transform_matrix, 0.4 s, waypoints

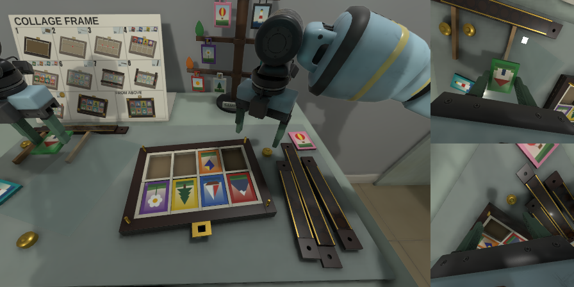R 558 -148 88, 0 0 -100, -63 -78 0, 86. L 595 342 94, 0 0 -100, -7 -100 0, 54. Base. Camera 252 -9 371, 71 -8 -70, -11 -99 0
right matrix: 0.778 -0.628 0.001 0.558 -0.628 -0.778 0.005 -0.148 -0.002 -0.004 -1.000 0.088; gripper: 0.086
left matrix: 0.998 -0.067 0.002 0.595 -0.067 -0.998 -0.001 0.342 0.002 0.001 -1.000 0.094; gripper: 0.054
base: 0.000 0.000 0.000

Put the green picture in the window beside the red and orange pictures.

right matrix: 0.225 -0.974 0.006 0.586 -0.974 -0.226 -0.005 -0.262 0.006 -0.005 -1.000 0.088
left matrix: 0.997 -0.077 -0.005 0.581 -0.077 -0.997 -0.003 0.223 -0.005 0.004 -1.000 0.094; gripper: 0.050
